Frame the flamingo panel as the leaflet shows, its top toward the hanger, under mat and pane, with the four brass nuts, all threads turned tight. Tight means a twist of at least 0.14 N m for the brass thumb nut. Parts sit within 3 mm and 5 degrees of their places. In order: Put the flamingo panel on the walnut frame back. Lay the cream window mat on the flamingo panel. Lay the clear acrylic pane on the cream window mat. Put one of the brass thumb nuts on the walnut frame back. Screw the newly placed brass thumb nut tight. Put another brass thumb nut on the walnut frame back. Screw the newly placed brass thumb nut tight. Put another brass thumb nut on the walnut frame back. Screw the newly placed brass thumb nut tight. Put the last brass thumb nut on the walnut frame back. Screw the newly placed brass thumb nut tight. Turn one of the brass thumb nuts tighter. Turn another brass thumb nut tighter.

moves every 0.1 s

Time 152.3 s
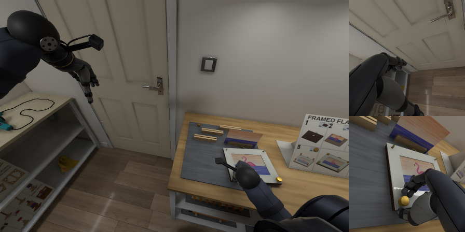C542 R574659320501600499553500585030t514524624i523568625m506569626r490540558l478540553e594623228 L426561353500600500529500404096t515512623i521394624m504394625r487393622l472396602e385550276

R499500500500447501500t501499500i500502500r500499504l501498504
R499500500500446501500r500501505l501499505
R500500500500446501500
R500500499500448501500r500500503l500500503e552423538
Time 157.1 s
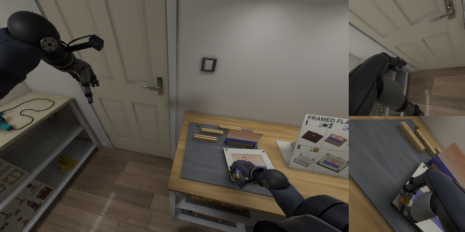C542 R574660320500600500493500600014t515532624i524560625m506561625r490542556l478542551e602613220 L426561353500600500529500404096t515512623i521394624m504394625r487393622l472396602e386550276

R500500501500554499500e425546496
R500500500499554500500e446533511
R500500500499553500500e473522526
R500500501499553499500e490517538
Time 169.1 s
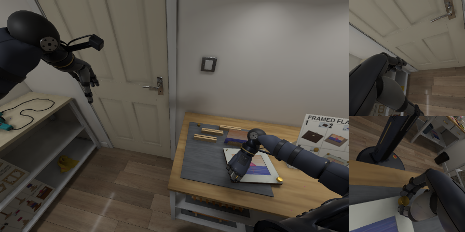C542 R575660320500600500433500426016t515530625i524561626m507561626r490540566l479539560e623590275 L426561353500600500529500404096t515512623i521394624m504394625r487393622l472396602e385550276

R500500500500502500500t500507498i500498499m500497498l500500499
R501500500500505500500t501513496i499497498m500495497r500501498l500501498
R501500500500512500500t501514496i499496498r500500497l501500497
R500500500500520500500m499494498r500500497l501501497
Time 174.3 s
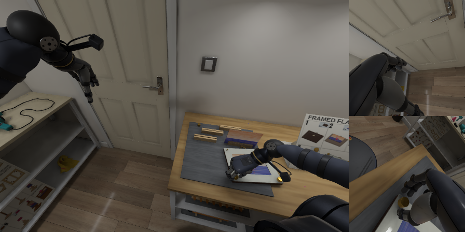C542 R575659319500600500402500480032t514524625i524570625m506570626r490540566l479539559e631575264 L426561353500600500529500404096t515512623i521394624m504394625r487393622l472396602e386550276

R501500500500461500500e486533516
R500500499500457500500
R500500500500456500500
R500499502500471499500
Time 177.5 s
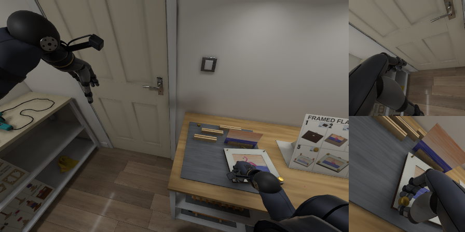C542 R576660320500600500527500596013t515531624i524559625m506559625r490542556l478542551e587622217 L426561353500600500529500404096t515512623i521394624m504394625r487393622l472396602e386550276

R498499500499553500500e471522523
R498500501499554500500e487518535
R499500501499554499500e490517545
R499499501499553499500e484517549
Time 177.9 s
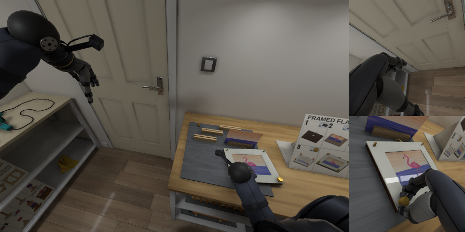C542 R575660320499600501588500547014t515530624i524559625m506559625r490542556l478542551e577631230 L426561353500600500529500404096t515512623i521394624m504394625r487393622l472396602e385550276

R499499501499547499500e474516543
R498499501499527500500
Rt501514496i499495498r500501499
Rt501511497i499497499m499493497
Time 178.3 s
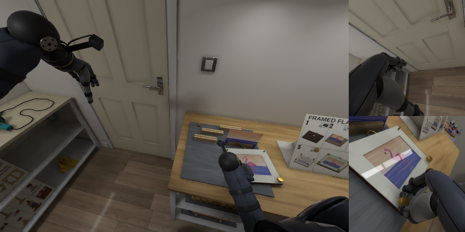C542 R575660320500600501599500515014t515530624i524559625m506559625r490542556l478542551e569635240 L426561353500600500529500404096t515512623i521394624m504394625r487393622l472396602e386550276

R500499499499500500500t501509498
hold
hold
R499499500500498500500t500506498i499498499m500496498
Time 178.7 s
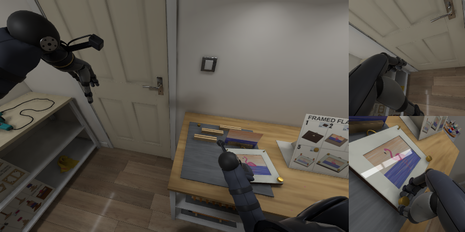C542 R575660320500600500599500515014t515530624i524559625m505559625r490543556l478542551e569635241 L426561353500600500529500404096t515512623i521394624m504394625r487393622l472396602e386550276

R499499499500494500500t500501500i500499500m500499500
R499498499500485500500t500499500i500501500m500501500
R499498499500475500500t500497500i500502500m500502500
R500499499500462500500t500496500i500503500m500503500e545480474
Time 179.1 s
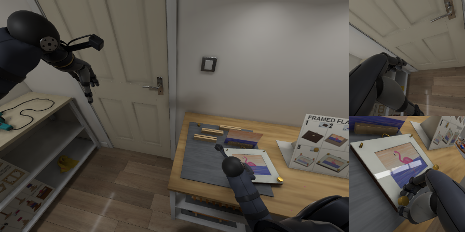C542 R575660320500600500591500542019t515528624i524562626m505562626r490543556l478542551e576633236 L426561353500600500529500404096t515512623i521394624m504394625r487393622l472396602e386550276

R500500499500452500500t500495500i500506500m500506500r500500501l500500501
R500500499500448500500t500496500i500508500m500509499r500499504l500498504e567457474
R500500500500447501500m501506499r500497505l500499503
R500500500500446501500i500503500r500498506l501498505
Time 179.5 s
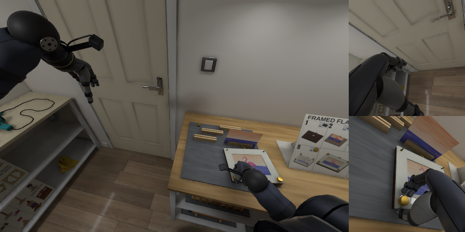C542 R575660320501600499535501594031t515524624i524570626m506570625r490540560l478541554e603616227 L426561353500600500529500404096t515512623i521394624m504394625r487393622l472396602e385550276

R500500500500447501500r500499503l500500503e568428509
R501499500500447501500r500500502l500500503
R501499500500448501500r500500502l500500502e550423539
R500499501501458501500e530443537
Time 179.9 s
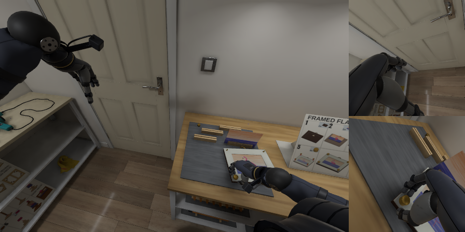C542 R575660319501600499459501591032t515523624i524570626m506570625r490540564l478540558e628584236 L426561353500600500529500404096t515512623i521394624m504394625r487393622l472396602e385550276

R500499502501470501500r500500502e518458532
R501500501500475501500r500500502l501500501e511466532
R501500500500476500500e506478525
R501500501500475500500e503489517
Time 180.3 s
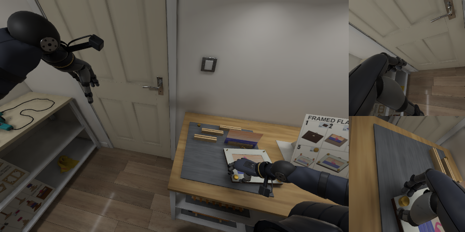C542 R575660319501600500428501569032t515523624i524570626m506570625r490540566l479540559e634570249 L426561353500600500529500404096t515512623i521394624m504394625r487393622l472396602e386550276

R500500500500474500500l500499501e500499513
R500499501500473500500e498509507
R500499500500472501500e496518504
R499499499500465501500
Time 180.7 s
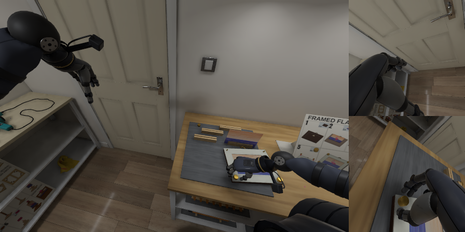C542 R575660319500600500406500534032t515523624i524570626m506570625r490540566l478539560e633573253 L426561353500600500529500404096t515512623i521394624m504394625r487393622l472396602e385550276

R498500499500458500500
R499500501500457500500e495499539
R501500501500461500500e492512528
R501499500500463500500e488531514
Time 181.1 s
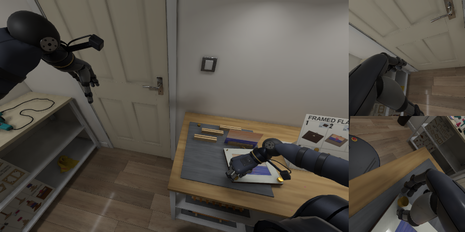C542 R575660319500600500403500474032t515523624i524570626m506570625r490540566l478539560e631575266 L426561353500600500529500404096t515512623i521394624m504394625r487393622l472396602e386550275

R501500499500461500500e484539513
R500500499500455500500
R500500501500460500500
R499499502499479499500
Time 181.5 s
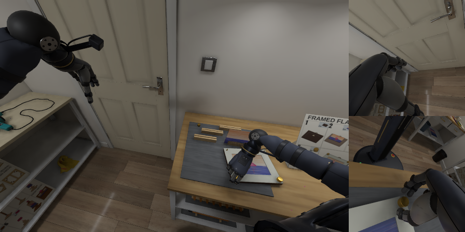C542 R575660320499600500433500426032t515523624i524570626m506570625r490540566l478539560e624589274 L426561353500600500529500404096t515512623i521394624m504394625r487393622l472396602e386550276

hold
hold
R501500499
hold
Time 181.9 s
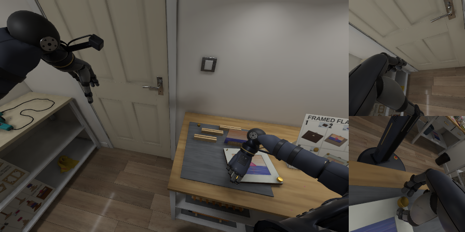C542 R575659320500600500434500425032t515523624i524570626m506570625r490540566l478539560e623590275 L426561354500600500529500404096t515512623i521394624m504394625r487393622l472396602e385550276

hold
R500501501
hold
hold
hold
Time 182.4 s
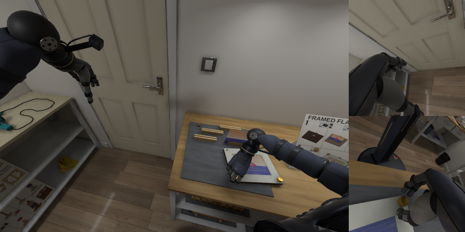C542 R575660320500600500434500425032t515523624i524570626m506570625r490540566l478539560e623590275 L426561353500600500529500404096t515512623i521394624m504394625r487393622l472396602e385550276

hold
Rt500503500i500495499m500497500
R501500500t500505500i500494499m500496500
Ri500494500m500496500
R501500500501501500500t500504500i500496500m500496500
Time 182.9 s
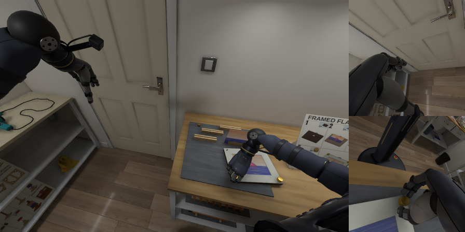C542 R575660320500600500434500425023t515528624i524565625m506566625r490540566l478539560e623590275 L426561353500600500529500404096t515512623i521394624m504394625r487393622l472396602e386550276

Rt500504500i500496500m500496500
R500500500500501500500t500504500i500495500m500496500
R500500501500502500500t500504500m500495500
R500500501500505500500t500502499i499499499m500499499
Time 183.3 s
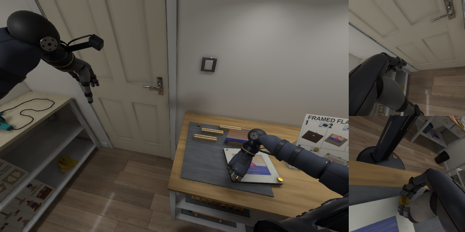C542 R575660320500600500432500427016t516530625i525561626m506562626r490540566l478539560e623589275 L426561353500600500529500404096t515512623i521394624m504394625r487393622l472396602e386550276

R500501500500512500500t500507497i499497498m500497498r500501498l501500498
R500501500500520500500t501512496i498494498m499495497r500500497
R500500500500531501500t501513496r500500497l501500497
R500499500500540501500m500494498r500500497
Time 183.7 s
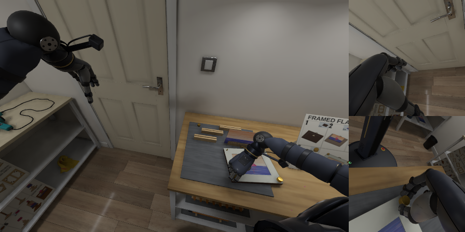C542 R575660320500600500413500450014t515532623i524561625m506562625r490540563l479539558e627585270 L426561353500600500529500404096t515512623i521394624m504394625r487393622l472396602e385550276

R499499500500544500500i499493498m500494498r500500497l501500497e512486467
R499500500500545500500t502511497r500500497e505504456
R500500500501546500500i499494498r500500497l500500498
R500500500501549499500r500501497l500500498e498508452
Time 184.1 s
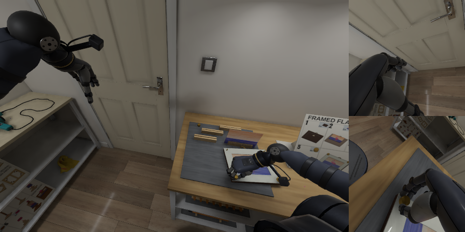C542 R575660320500600500401500515014t515532623i524560625m506562625r490540560l479539555e630583253 L426561353500600500529500404096t515512623i521394624m504394625r487393622l472396602e385550276

R500500501500551500500e486526444
R501500501500552500500r500501498l500501498e471544439
R501500501500552500500e460549444
R501500501500553499500
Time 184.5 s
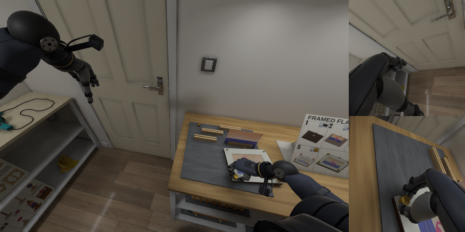C542 R575660320500600500439500579014t515533624i524561625m506562625r490541557l479540552e619599229 L426561353500600500529500404096t515512623i521394624m504394625r487393622l472396602e386550276

R500500501500554499500r499501499l500501499e432558462
R500500501500554499500
R501500501500554499500e417552490
R501500501500554499500r500502499l500501499e439536506
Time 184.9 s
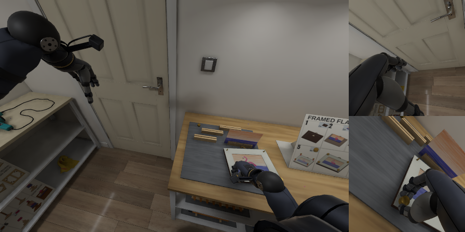C542 R575660320499600500515500599014t515532624i524560625m506562625r490542556l478541551e587622218 L426561353500600500529500404096t515512623i521394624m504394625r487393622l472396602e386550276

R500500501499553499500e468523520
R500500501499553499500e487517533
R501500501499554499500e491516543
R501500500499554499500e486517548
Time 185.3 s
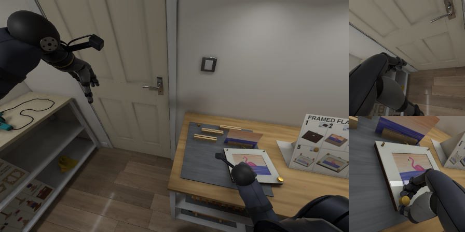C542 R575660320499600500582501557014t515532624i524560625m506562625r490543556l478542551e577631229 L426561353500600500529500404096t515512623i521394624m504394625r487393622l472396602e385550276

R501499500499548499500e475516543
R500499500499529499500
hold
hold
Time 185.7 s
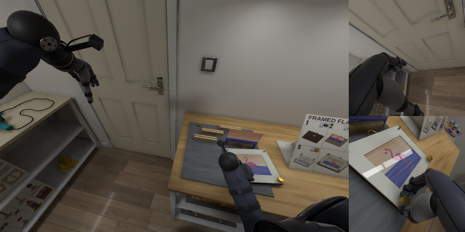C542 R575660320500600501599500515014t515532624i524560625m506562625r490543556l478542551e569635240 L426561353500600500529500404096t515512623i521394624m504394625r487393622l472396602e386550275

hold
hold
hold
R500498500
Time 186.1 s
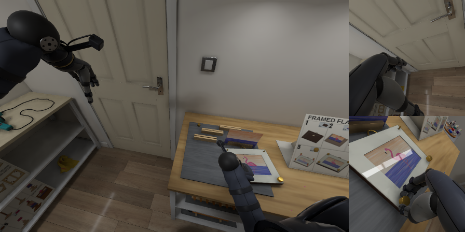C542 R575660320500600500599500515014t515532624i524560625m506562625r490543556l478542551e569635241 L426561353500600500529500404096t515512623i521394624m504394625r487393622l472396602e386550276

hold
hold
hold
R500499499500499500500t501505499i499497499m500497499
R500498499500495500500t500499500i500501500m500501500
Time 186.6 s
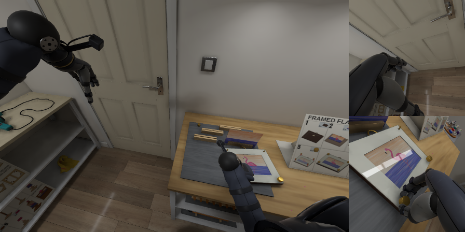C542 R575660320500600500599500516014t515532624i524560625m506562625r490543556l478542551e570635240 L426561353500600500529500404096t515512623i521394624m504394625r487393622l472396602e386550276

R500498499500486500500t500498500i500502500m500502500
R501499499500475500500t500497500i500503500m500503500e530489481
R501500498500462500500t500497500i500503500m500503500
R501500498500452500500t500495500i500506500m500505500r500498502l500499502e559468469
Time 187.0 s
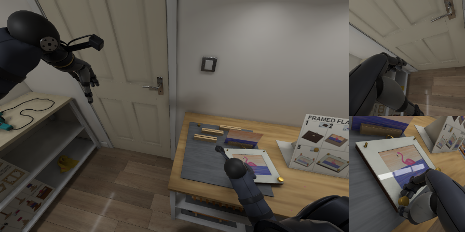C542 R576660320500600500587500550021t515529624i524564625m506566625r490543556l478542551e582630233 L426561353500600500529500404096t515512623i521394624m504394625r487393622l472396602e386550276

R501500499500447500500i500506500r500499504l500499503
R500500500500446501500r500498507l501498506e570446482
R500499500500447501500l501500504
R500499499500447501500t500499500r500500504l500500502e567427509
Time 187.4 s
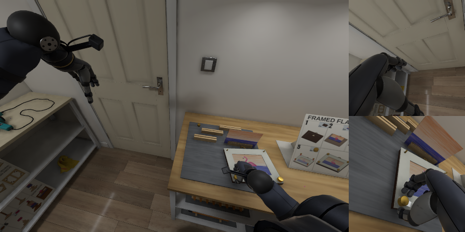C542 R576660319501600499526501597030t515525624i524570625m506569625r490541562l478540556e610609226 L426561353500600500529500404096t515512623i521394624m504394625r487393622l472396602e385550276

R500500499500446501500r500500502l500500502
R500500500500448501500r500500502e550422540
R500500501501458501500e530442539
R500499501501469501500r500500501l501500501e517458534
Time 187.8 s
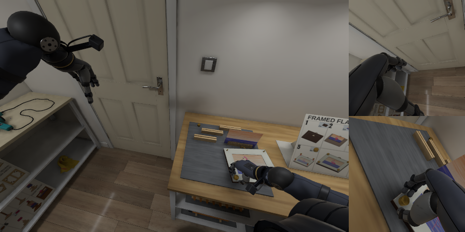C542 R575660319501600500454501589030t515524624i524570625m506570625r490541565l478540558e631578240 L426561353500600500529500404096t515512623i521394624m504394625r487393622l472396602e385550276

R500499500500474501500r500499501e510470528
R500500500500475501500l500500501e505482522
R501500501500474500500l500499501e502492517
R501500501500473500500e500501512
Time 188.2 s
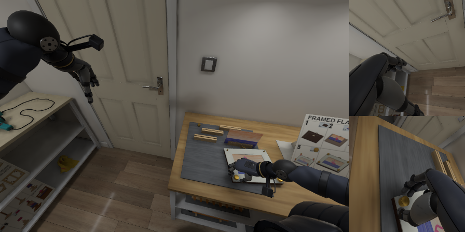C542 R576660319501600500424501565030t515524624i524570625m506570625r490540566l478539559e634570250 L426561353500600500529500404096t515512623i521394624m504394625r487393622l472396602e386550276

R500500500500472500500e498511506
R499499500500470501500e496518506
R499499500500462501500
R499500500500454500500
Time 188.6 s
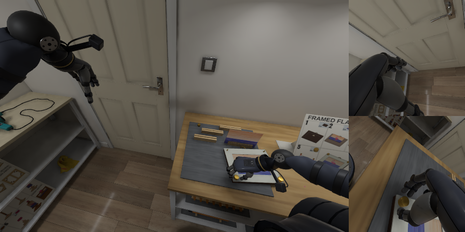C542 R576660319500600500403500523030t515524624i524570625m506570625r490540566l478539559e633575256 L426561354500600500529500404096t515512623i521394624m504394625r487393622l472396602e385550276

R500500501500456500500
R501499501500462500500e492511527
R501499499500465500500e488532512
R500500498500459500500e482543513
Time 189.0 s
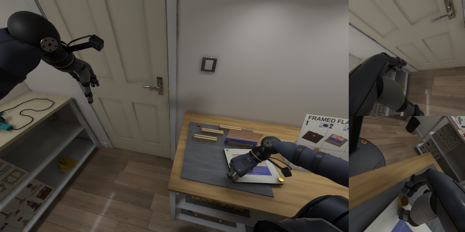C542 R576660319500600500407500463030t515524624i524570625m506570625r490540566l478539559e629580267 L426561353500600500529500404096t515512623i521394624m504394625r487393622l472396602e386550275

R500500499500453500500
R500499502500466499500
R500500502499486499500
hold
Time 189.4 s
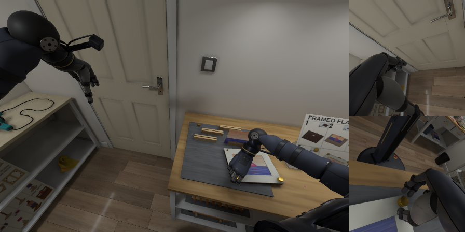C542 R576659319500600500434500425030t515524624i524570625m506570625r490540566l478539559e624590274 L426561353500600500529500404096t515512623i521394624m504394625r487393622l472396602e386550275

hold
hold
hold
hold
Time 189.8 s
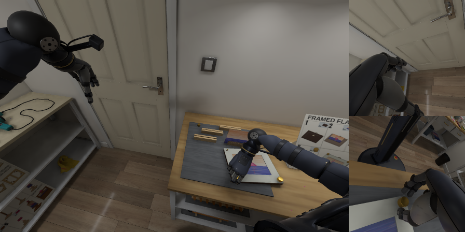C542 R576660319500600500434500425030t515524624i524570625m506570625r490540566l478539559e623590275 L426561353500600500529500404096t515512623i521394624m504394625r487393622l472396602e385550276

hold
R500501500
hold
hold
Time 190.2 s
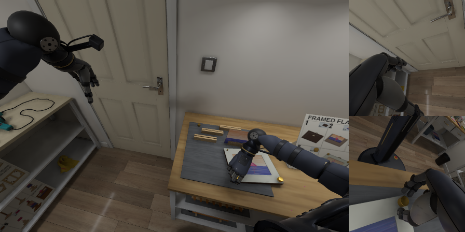C542 R576660319500600500434500425030t515524624i524570625m506570625r490540566l478539559e623590275 L426561353500600500529500404096t515512623i521394624m504394625r487393622l472396602e385550276

hold
Rt500504500i500496500m500495500
hold
R501500500500501500500i500496500m500495500
Rt500503500i500496500m500495500
